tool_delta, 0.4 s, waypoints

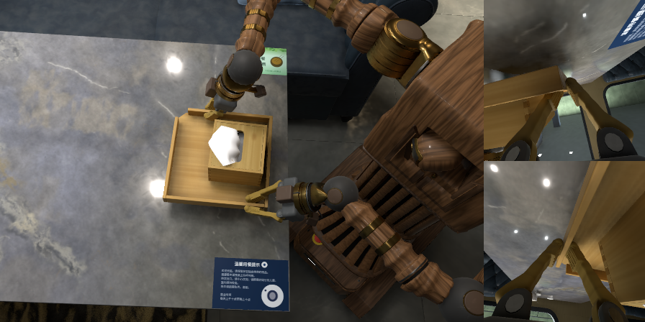R -20 951 547, -34 94 3, -8 0 -100, 7. L 79 949 306, -81 59 6, -8 0 -100, 7. Camera 1024, 5 92 40, 100 -6 0

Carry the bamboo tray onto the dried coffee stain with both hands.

R510542535500500499493 L528541524500500500493
